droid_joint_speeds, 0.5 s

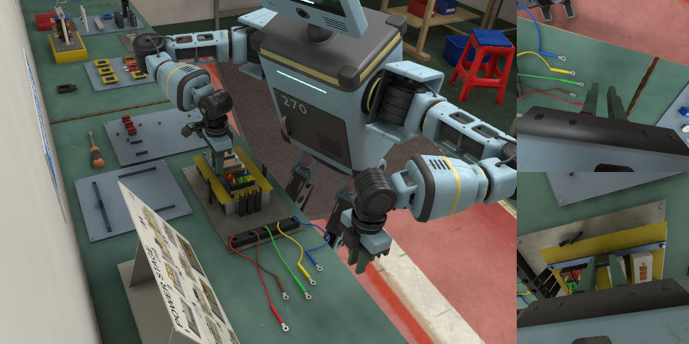R joints 111 41 -100 133 80 -82 113, 338 -142 89, 0 0 -100, -34 -94 0, 23. L joints 126 78 -105 120 -90 86 23, 404 390 143, 1 0 -100, 32 95 0, 17. Torso joints 432. Base. Camera 1060 684 911, -59 -54 -61, -69 72 3

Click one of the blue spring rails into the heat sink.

[-0.01, 0.00, -0.01, 0.00, -0.03, 0.00, 0.01, 0.67, 0.00, 0.00, 0.00, 0.00, 0.00, 0.00, 0.00, 0.84, 0.000, 0.000, 0.000, 0.000]
